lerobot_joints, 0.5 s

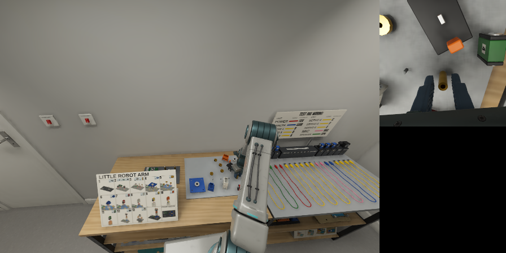R joints 31 56 -1 97 1 27 -43, 514 -274 41, 0 0 -100, 18 -98 0, 25. Torso joints 589. Base. Camera 11 139 858, 81 -10 -57, -12 -99 0
{"j1.pos": 30.5, "j2.pos": 56.3, "j3.pos": -0.7, "j4.pos": 96.6, "j5.pos": 1.2, "j6.pos": 27.2, "j7.pos": -42.6, "grip.pos": 23, "t1.pos": 589.0, "forward.pos": 0.0, "left.pos": 0.0, "turn_left.pos": 0.0}

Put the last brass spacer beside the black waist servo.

{"j1.pos": 30.5, "j2.pos": 56.3, "j3.pos": -0.7, "j4.pos": 96.6, "j5.pos": 1.2, "j6.pos": 27.2, "j7.pos": -42.6, "grip.pos": 0, "t1.pos": 588.9, "forward.pos": 0.0, "left.pos": 0.0, "turn_left.pos": 0.0}
